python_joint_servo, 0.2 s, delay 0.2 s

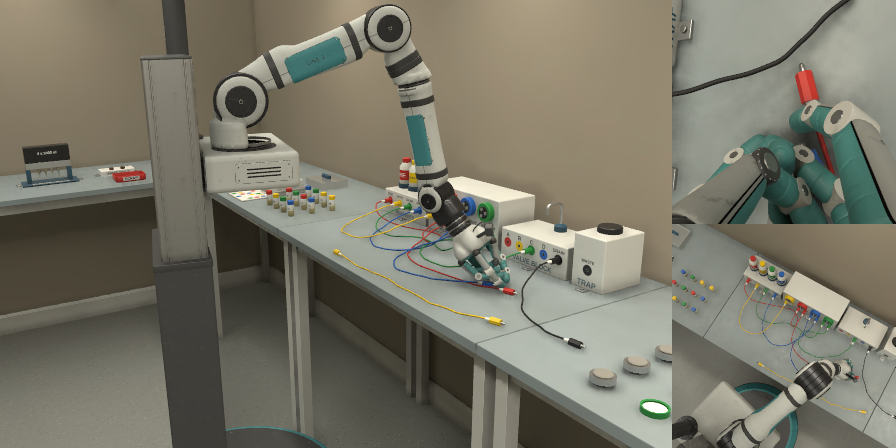R joints 8 60 108 -133 31 -14, 623 -169 14, 47 -44 -77, -56 53 -64, 20, tips 0 30 93, 19 -6 146, -5 -9 130, 6 -12 112, -19 -7 146. Torso joints 767. Base. Camera -126 -1477 578, 25 93 -27, 96 -27 -3
arm.servo_j([0.132, 1.051, 1.880, -2.320, 0.536, -0.237])
arm.gripper.move(0.020)
arm.move_thumb(0.000, 0.030, 0.093)
arm.move_index(0.019, -0.006, 0.146)
arm.move_middle(-0.005, -0.009, 0.130)
arm.move_ring(0.006, -0.012, 0.112)
arm.move_little(-0.019, -0.007, 0.146)
torso.move(0.767)
base.move(0.000, 0.000, 0.000)

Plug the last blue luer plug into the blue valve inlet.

arm.servo_j([0.120, 1.043, 1.943, -2.370, 0.576, -0.163])
arm.gripper.move(0.023)
arm.move_thumb(0.000, 0.027, 0.098)
arm.move_index(0.020, -0.006, 0.146)
arm.move_middle(-0.007, -0.011, 0.126)
arm.move_ring(0.011, -0.014, 0.106)
arm.move_little(-0.019, -0.006, 0.147)
